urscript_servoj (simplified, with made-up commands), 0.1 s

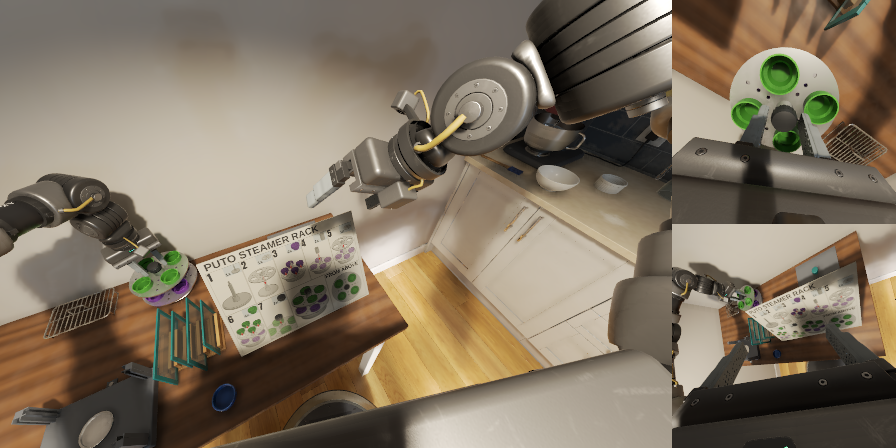R joints 123 34 -76 144 -68 5 22, 394 -78 1301, 39 50 -77, 27 -87 -42, 110. L joints 85 43 -102 61 -75 4 146, 590 465 953, 0 0 -100, -61 79 0, 42. Torso joints 844. Base. Camera 128 -14 1539, 67 -12 -73, -18 -98 0
right: servoj([2.1464, 0.5990, -1.3300, 2.5172, -1.1838, 0.0938, 0.3900])
right: rq_move(0)
left: servoj([1.4839, 0.7567, -1.7766, 1.0648, -1.3046, 0.0725, 2.5561])
left: rq_move(158)
set_torso([0.844])
set_base([0.000, 0.000, 0.0000])

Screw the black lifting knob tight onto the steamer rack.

right: servoj([2.1472, 0.6000, -1.3293, 2.5181, -1.1836, 0.0949, 0.3905])
left: servoj([1.4800, 0.7595, -1.7657, 1.0673, -1.3108, 0.0650, 2.5965])
set_base([0.000, 0.000, -0.0001])
